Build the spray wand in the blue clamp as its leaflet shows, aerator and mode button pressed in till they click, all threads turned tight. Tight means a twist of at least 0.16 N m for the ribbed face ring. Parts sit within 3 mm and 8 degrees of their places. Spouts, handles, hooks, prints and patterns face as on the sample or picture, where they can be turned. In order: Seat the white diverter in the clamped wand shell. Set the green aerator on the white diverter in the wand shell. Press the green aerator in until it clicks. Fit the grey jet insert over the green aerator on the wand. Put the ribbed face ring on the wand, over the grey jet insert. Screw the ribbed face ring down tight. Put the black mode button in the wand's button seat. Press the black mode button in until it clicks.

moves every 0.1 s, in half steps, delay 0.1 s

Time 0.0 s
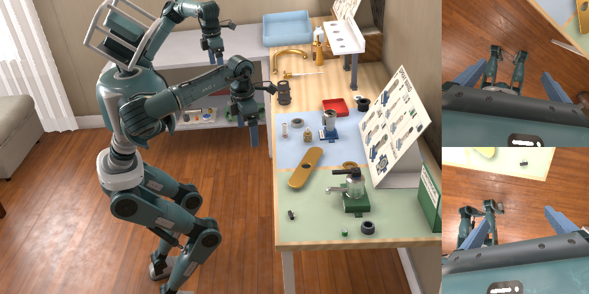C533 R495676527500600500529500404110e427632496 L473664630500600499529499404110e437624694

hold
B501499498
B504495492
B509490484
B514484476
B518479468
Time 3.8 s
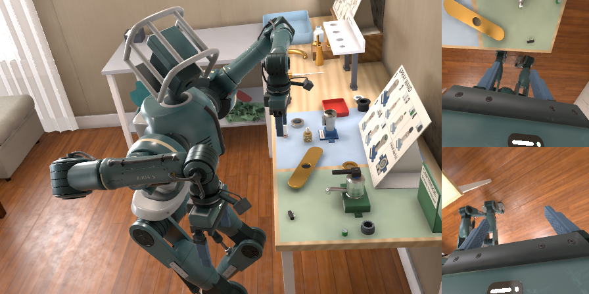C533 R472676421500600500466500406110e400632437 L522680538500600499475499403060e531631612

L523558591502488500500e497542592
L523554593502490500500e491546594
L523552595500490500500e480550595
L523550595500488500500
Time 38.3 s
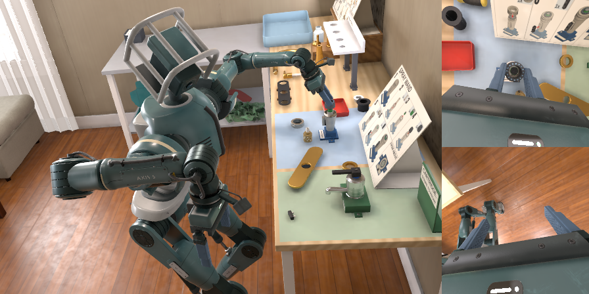C533 R472676421500600500466500406110e400632437 L580716632549586487474500403035e489681677

L500524500
L500522500
L500518500
L498518500
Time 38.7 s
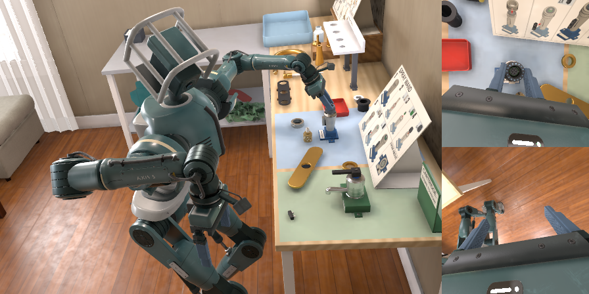C533 R472676421500600500466500406110e400632437 L580720631549586487474499403035e489681677

hold
hold
L500506502
L500496502
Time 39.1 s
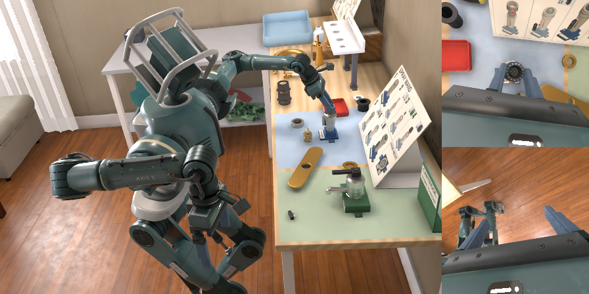C533 R472677420500600500466500406110e400632437 L580720631550586487474500403035e489681677

L500494502
L500496502
L500500500
hold
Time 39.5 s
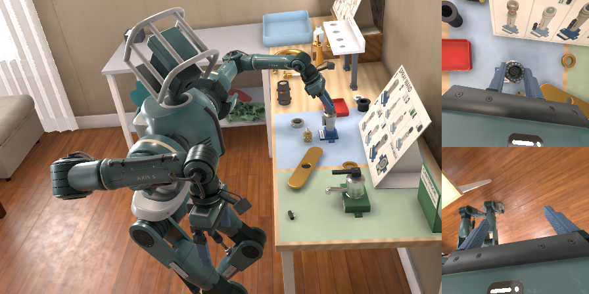C533 R472676421500600500466500406110e400632437 L580719632549586486474499403035e489681677

L500504500
L500508500
L500512500
L498516500
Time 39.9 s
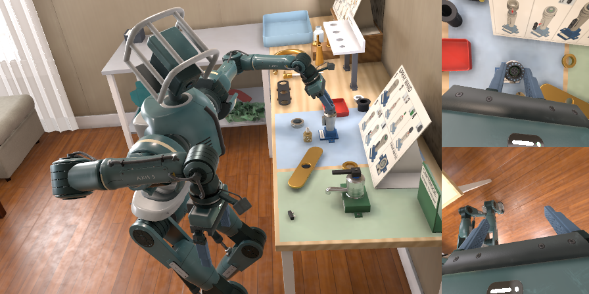C533 R472676421500600500466500406110e400632437 L580720632549586487474499403035e489681677

L498518500
hold
hold
hold
L498506500
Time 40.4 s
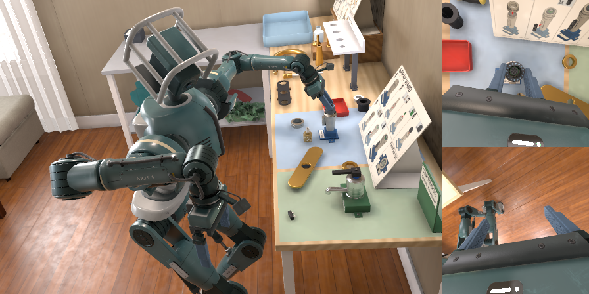C533 R472677420500600500466500406110e400632437 L580720632550585487475500403035e488681677

L498496502
hold
hold
L500500500
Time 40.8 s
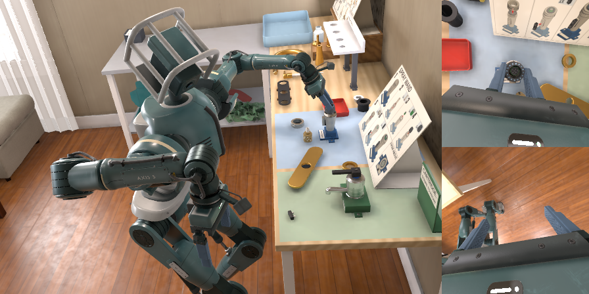C533 R472676421500600500466500406110e400632437 L580720632549586486474499403035e489681677

L502502500
L500504500
L500508500
L500512500
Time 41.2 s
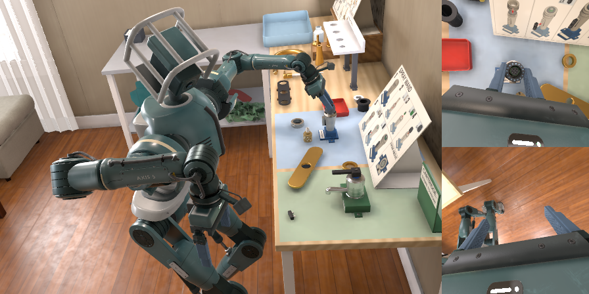C533 R472676421500600500466500406110e400632437 L580720632549586487474499403035e489681677

L500516500
L498518500
hold
hold
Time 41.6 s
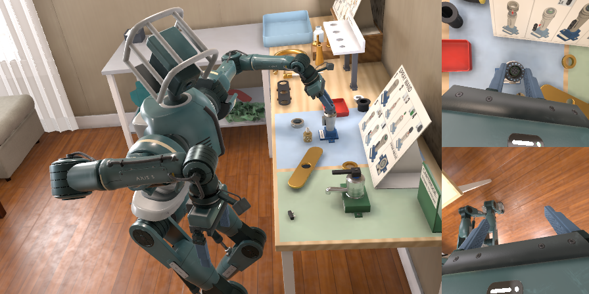C533 R472676421500600500466500406110e400632437 L580720632550585486475500403035e488681677

L500506502
L500496502
hold
hold
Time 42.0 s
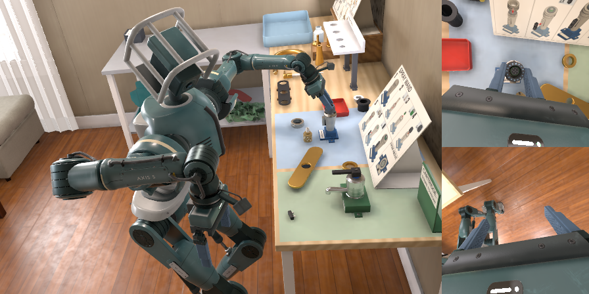C533 R472676421500600500466500406110e400632437 L580720632549586486474499403035e488681677

hold
L500502500
L500504500e500510498
L500508500e502506498
L500512500e498504500
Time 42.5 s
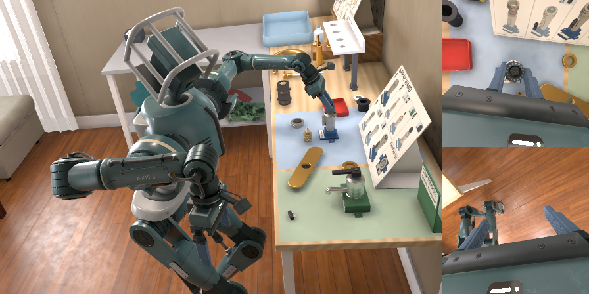C533 R472676421500600500466500406110e400632437 L580720632549586487475499403035e489681677

L500516502
L500518502
hold
hold
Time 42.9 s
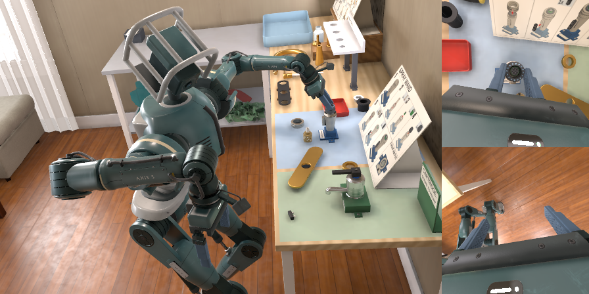C533 R472676421500600500466500406110e400632437 L580720632550585486474499403035e488682677

L498506502
L498496502
hold
hold
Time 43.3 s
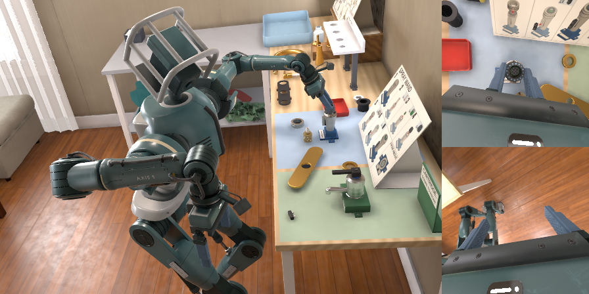C533 R472677421500600500466500406110e400632437 L580720632549586486475499403035e488682677

L500500500
L500502500
L500504500
L500508500
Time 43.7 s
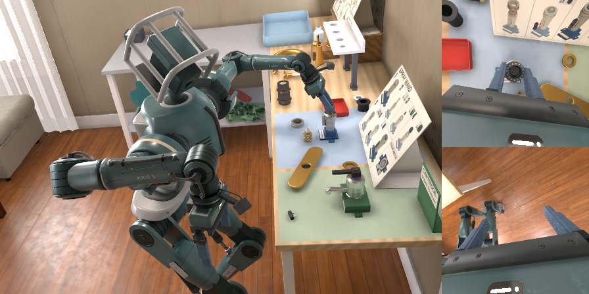C533 R472676421500600500466500406110e400632437 L580720632549586486474499403035e488682677

L500512500
L498516500
L500518500
hold
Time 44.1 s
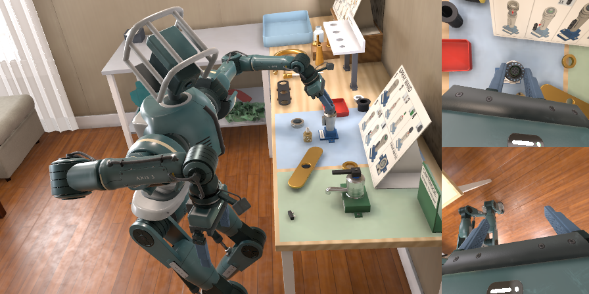C533 R472676421500600500466500406110e400632437 L580720632550585486475499403035e488682677

hold
L500506500
L500496500
L500494500
L498496500
